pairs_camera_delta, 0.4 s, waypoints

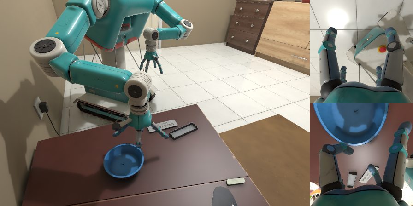R -53 126 576, -3 82 57, 3 -57 82, 50, tips 0 -32 112, 92 0 112, 0 32 112, -95 0 110. L -26 -209 1012, -2 82 57, -39 52 -76, 126, tips 0 73 123, 73 0 123, 0 -73 123, -73 0 123. Camera 496, 2 -82 -57

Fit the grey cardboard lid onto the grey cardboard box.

R: position x=+88 y=-60 z=+111 rotation rx=+1.0 ry=-19.0 rz=-13.7 thumb thumb_x=+0 thumb_y=+0 thumb_z=+0 index index_x=+3 index_y=+0 index_z=-3 middle middle_x=+0 middle_y=+0 middle_z=+0 ring ring_x=-2 ring_y=+0 ring_z=-2 | L: position x=+0 y=+0 z=+0
